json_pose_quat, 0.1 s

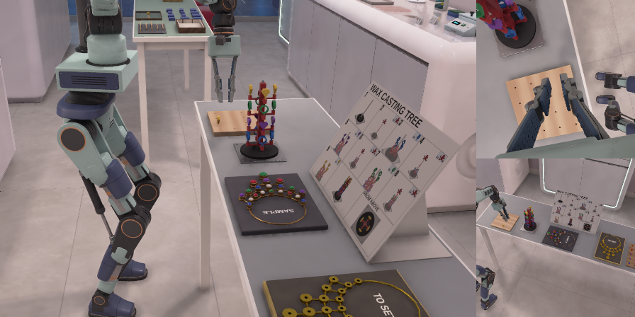R 446 -201 126, 6 -28 -96, -98 -20 -1, 20. Base. Camera 516 -1766 658, -1 90 -43, 100 3 3
{"arm": {"position": [0.446, -0.201, 0.126], "rotation": [0.089, 0.765, -0.627, 0.113], "gripper": 0.020}, "base": [0.000, 0.000, 0.000]}

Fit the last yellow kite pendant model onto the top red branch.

{"arm": {"position": [0.429, -0.167, 0.092], "rotation": [0.087, 0.766, -0.627, 0.110]}}
